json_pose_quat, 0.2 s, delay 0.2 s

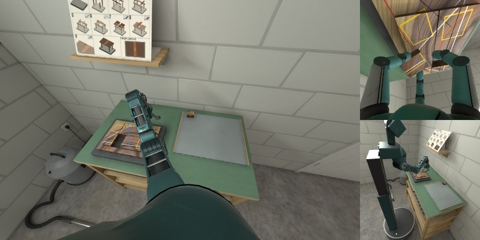R 530 356 135, -14 33 -93, -79 54 31, 52, tips 0 -31 153, 34 19 152, -29 16 153. Base. Camera 107 16 733, 64 13 -76, 20 -98 0
{"arm": {"position": [0.530, 0.356, 0.135], "rotation": [0.016, -0.446, 0.876, 0.182], "gripper": 0.052, "thumb": [0.000, -0.031, 0.153], "index": [0.034, 0.019, 0.152], "middle": [-0.029, 0.016, 0.153]}, "base": [0.000, 0.000, 0.000]}

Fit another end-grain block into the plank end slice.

{"arm": {"position": [0.453, 0.427, 0.131], "rotation": [-0.067, -0.746, 0.662, 0.033], "gripper": 0.037, "thumb": [0.000, -0.023, 0.150], "index": [0.034, 0.020, 0.152], "middle": [-0.017, 0.010, 0.149]}}
